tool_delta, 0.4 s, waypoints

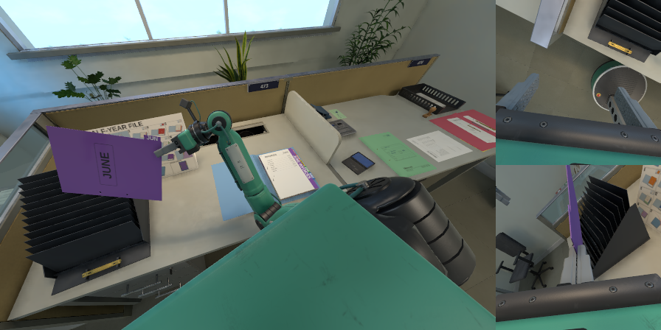R -269 366 356, -90 33 -28, -10 47 88, 0. L -682 287 -23, 0 100 0, 83 0 56, 110. Base. Head -34 50. Camera 720, 0 77 64, 100 0 0

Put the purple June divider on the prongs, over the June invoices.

R421526369492529534500 L500500500500500500500 B500500500
